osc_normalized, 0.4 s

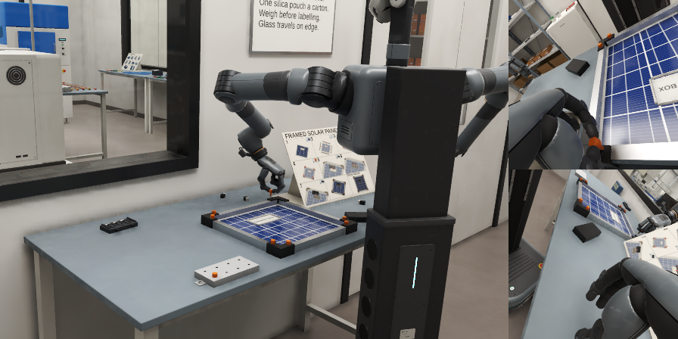R 394 -323 75, 0 0 -100, -9 100 0, 39, tips 17 19 124, 26 75 125, 6 74 125, -13 40 66. L 464 233 57, -1 0 -100, 51 86 0, 2, tips 17 -31 107, 25 -56 109, 6 -45 64, -13 -42 57. Base. Camera -1378 763 620, 94 -23 -24, -23 -97 4

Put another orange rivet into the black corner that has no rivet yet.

[0.000, 0.000, 0.000, 0.000, 0.000, 0.000, 0.18, 0.000, 0.000, 0.000, 0.000, 0.000, 0.000, 0.000, 0.000, 0.000, 0.000, 0.000, 0.000, 0.027, -0.040, -0.027, -0.004, -0.005, 0.013, 1.00, 0.000, 0.000, 0.000, 0.000, 0.000, 0.000, 0.000, 0.000, 0.000, 0.000, 0.000, 0.000, 0.000, 0.000, 0.000]
